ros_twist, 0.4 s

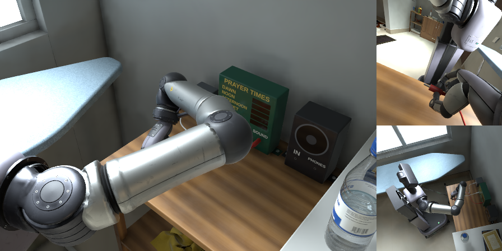R 350 -201 837, -23 -37 -90, -85 53 0, 2, tips 15 28 90, 18 47 91, 6 38 52, -8 36 47. Base. Camera -206 -471 1473, 73 28 -63, 34 -94 -1

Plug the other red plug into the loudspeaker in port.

twist: {linear: {x: 0.036, y: -0.174, z: -0.012}, angular: {x: -0.06, y: 0.00, z: 1.21}}
gripper: {position: 0.000}
thumb: {thumb_x: 0.000, thumb_y: 0.000, thumb_z: 0.000}
index: {index_x: 0.000, index_y: 0.000, index_z: 0.000}
middle: {middle_x: 0.000, middle_y: 0.000, middle_z: 0.000}
ring: {ring_x: 0.000, ring_y: 0.000, ring_z: 0.000}
cmd_vel: {linear: {x: 0.000, y: 0.000}, angular: {z: 0.000}}
